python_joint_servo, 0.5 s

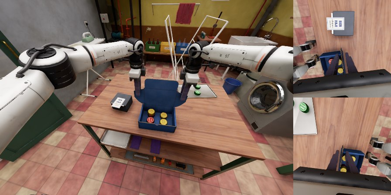R joints 102 18 -111 58 -71 82 -50, 596 -156 978, 0 0 -100, -100 5 0, 26. L joints 97 9 -102 47 -77 87 -56, 610 108 979, 0 0 -100, 100 -4 0, 26. Torso joints 392. Base. Head 6 43. Camera 152 9 1366, 73 8 -68, 11 -99 0
right.servo_j([1.780, 0.315, -1.931, 1.015, -1.245, 1.431, -0.881])
right.gripper.move(0.026)
left.servo_j([1.696, 0.162, -1.786, 0.824, -1.350, 1.511, -0.970])
left.gripper.move(0.026)
torso.move(0.392)
base.move(0.000, 0.000, 0.000)
head.move(0.106, 0.751)

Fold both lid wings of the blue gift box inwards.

right.servo_j([1.778, 0.311, -1.930, 1.007, -1.244, 1.432, -0.885])
right.gripper.move(0.014)
left.servo_j([1.695, 0.161, -1.785, 0.823, -1.351, 1.511, -0.970])
left.gripper.move(0.018)
head.move(0.104, 0.751)
